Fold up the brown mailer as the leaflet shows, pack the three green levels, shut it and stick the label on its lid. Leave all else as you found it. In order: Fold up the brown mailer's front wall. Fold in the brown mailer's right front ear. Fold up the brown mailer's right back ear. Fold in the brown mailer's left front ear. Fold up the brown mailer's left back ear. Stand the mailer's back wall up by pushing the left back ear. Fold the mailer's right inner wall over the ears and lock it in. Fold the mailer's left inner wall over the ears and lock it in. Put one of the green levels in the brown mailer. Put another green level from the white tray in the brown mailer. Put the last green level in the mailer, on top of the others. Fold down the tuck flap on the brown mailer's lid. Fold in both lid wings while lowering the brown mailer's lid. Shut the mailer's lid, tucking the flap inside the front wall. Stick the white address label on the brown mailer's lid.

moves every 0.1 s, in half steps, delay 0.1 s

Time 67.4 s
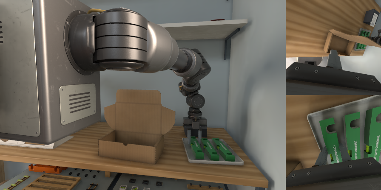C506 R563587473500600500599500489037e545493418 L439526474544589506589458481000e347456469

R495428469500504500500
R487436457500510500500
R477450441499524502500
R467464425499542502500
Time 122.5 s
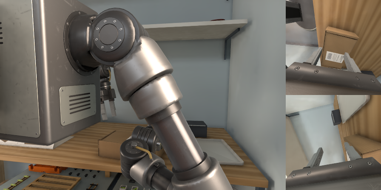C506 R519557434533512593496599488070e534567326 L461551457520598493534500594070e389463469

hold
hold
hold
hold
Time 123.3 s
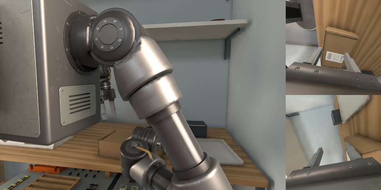C506 R519557434533512593496599488070e534567326 L461551457520598493534500594070e389463469

done
